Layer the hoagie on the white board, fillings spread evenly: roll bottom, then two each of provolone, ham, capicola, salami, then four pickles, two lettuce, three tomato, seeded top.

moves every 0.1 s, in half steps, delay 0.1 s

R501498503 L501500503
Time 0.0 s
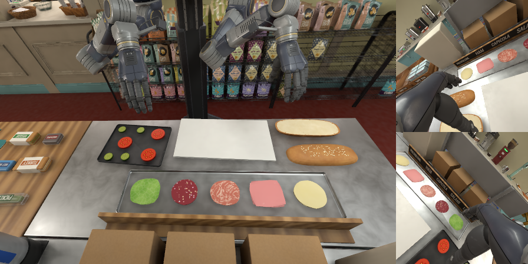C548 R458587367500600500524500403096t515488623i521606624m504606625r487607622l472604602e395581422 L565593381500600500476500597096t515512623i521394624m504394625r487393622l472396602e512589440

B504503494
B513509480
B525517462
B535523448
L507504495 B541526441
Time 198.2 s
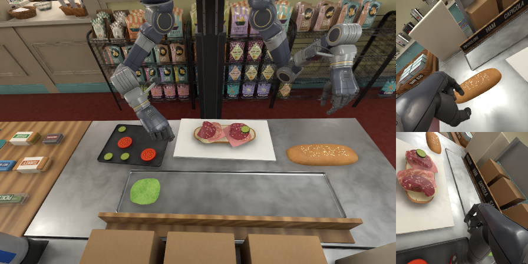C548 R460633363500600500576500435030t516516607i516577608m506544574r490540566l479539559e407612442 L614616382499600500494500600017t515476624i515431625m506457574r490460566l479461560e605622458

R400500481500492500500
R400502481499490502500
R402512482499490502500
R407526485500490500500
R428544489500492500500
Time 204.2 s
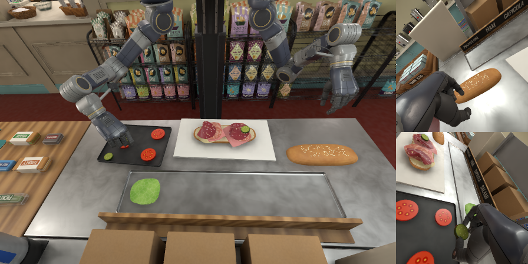C548 R429631358499600500581501442018t517524606i517569608m506544573r490540565l479539558e400604442 L614616382500600500494500600017t515476624i515431625m506457574r490460566l479461560e605622458

R603498525500512500500e519526504
R603500525501512498500e523526500
R603500525499512497500e525522493
R603500525498512499500e524520486
R603500525500514500500e526516478
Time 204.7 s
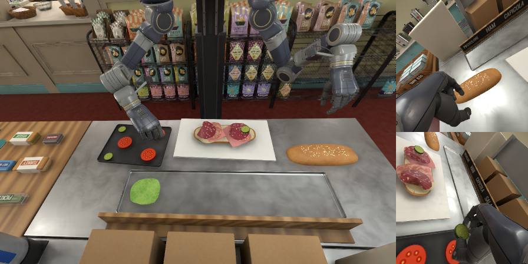C548 R458631364499600500574501433018t517524606i517569608m506544573r490540565l479539558e405610442 L614616382500600500494500600017t515476624i515431625m506457574r490460566l479461560e605622458

R603498525500514500500e530512471
R603498525498512499500e533510466
R603500525499512497500
R602500524501512498500
R602500524500512500500
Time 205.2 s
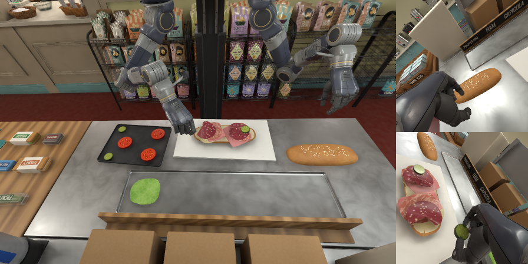C548 R489631371500600501565501424018t517524606i517569608m506544573r490540565l479539558e416614432 L614616382500600500494500600017t515476624i515431625m506457574r490460566l479461560e605622458

R603498525498514499500
R603498525498514499500e561494443
R601500526500512500500e566488441
R599502525500512500500e574490448
R594514522499508497500e570496462
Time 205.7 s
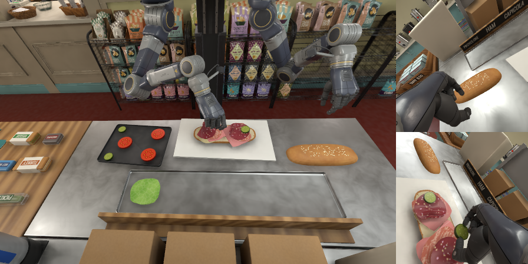C548 R517631377499600500555501417018t517524606i517569608m506544573r490540565l479539558e434612417 L614616382500600500494500600017t515476624i515431625m506457574r490460566l479461560e605622458

R581530519
R554544515
R526548511
R509538505500500500500
R501524503
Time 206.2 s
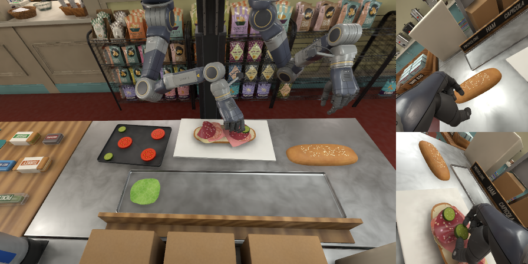C548 R531641380500600500554500416018t517524606i517569608m506544573r490540565l479539558e443615415 L614616382499600500494500600017t515476624i515431625m506457574r490460566l479461560e606622458

R499510502
hold
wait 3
R496498502
hold
R497498501
